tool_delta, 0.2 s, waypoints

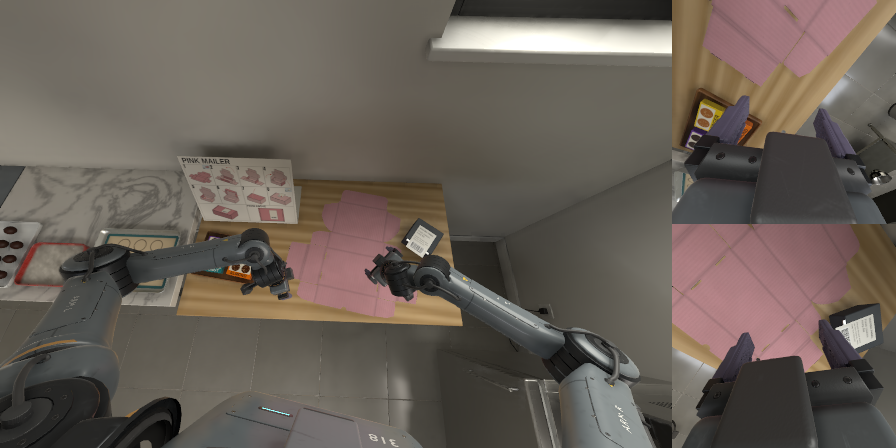R 147 784 169, -8 91 41, 69 -25 68, 94. L -177 815 107, 0 100 0, 27 0 -96, 94. Base. Head 12 69. Camera 973, 0 93 36, 100 0 0

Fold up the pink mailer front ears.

R413479488516483495500 L500500500501501500500 B500500500 E501500
